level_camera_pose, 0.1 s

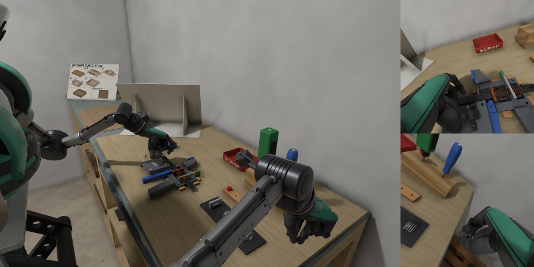R 199 385 353, -1 100 0, 84 0 54, 0, tips 15 41 124, 23 50 125, 6 50 125, -10 41 61, -21 40 54. L -138 440 776, 23 94 -27, -70 -4 -72, 19, tips 17 -25 107, 16 -74 108, 6 -43 74, -9 -40 66, -21 -39 60. Base. Camera 508, 0 40 92, 100 0 0
R550596338499600500584500554000t500500500i500500500m500500500r500500500l500500500 L465610444523594473430496428019t500500500i500500500m500500500r500500500l500500500 B500500500

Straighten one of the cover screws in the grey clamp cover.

Rt500503500i500498500m500499500l501500500 L466612444522594473430496429011t500498499i501508500m500500499
